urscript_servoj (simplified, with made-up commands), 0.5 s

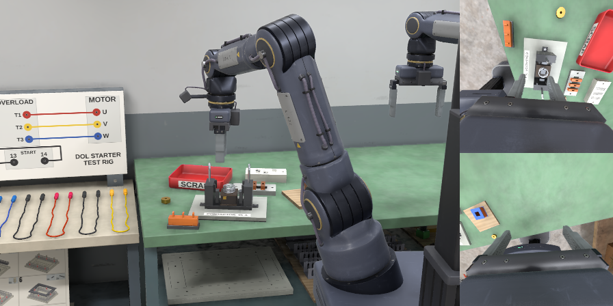R joints -40 25 -15 73 -12 91 27, 450 -76 237, 0 0 -100, 0 -100 0, 110. L joints 16 0 -9 96 -19 76 62, 342 435 156, 0 1 -100, 100 -10 0, 46. Torso joints 437. Base. Camera -1059 454 577, 96 -3 -29, -3 -100 0
right: servoj([-0.7044, 0.4447, -0.2644, 1.2823, -0.2009, 1.5864, 0.4690])
right: rq_move(0)
left: servoj([0.2842, 0.0032, -0.1625, 1.6673, -0.3311, 1.3278, 1.0823])
left: rq_move(149)
set_torso([0.437])
set_base([0.000, 0.000, 0.0000])

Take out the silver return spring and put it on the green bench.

right: servoj([-0.7053, 0.4431, -0.2642, 1.2839, -0.2011, 1.5861, 0.4697])
left: servoj([0.2775, 0.0982, -0.1573, 1.7804, -0.3371, 1.1336, 1.1613])
